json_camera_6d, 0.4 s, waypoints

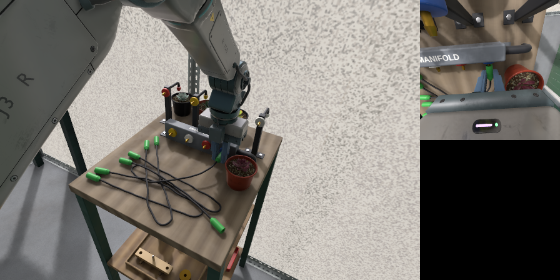R 25 43 665, -6 80 60, 89 31 -32, 14. Camera 477, 6 -79 -61
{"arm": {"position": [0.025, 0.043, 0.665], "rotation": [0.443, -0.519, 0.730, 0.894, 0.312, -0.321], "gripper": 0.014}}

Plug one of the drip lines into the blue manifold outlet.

{"arm": {"position": [0.031, 0.035, 0.675], "rotation": [0.445, -0.542, 0.713, 0.894, 0.309, -0.323], "gripper": 0.000}}
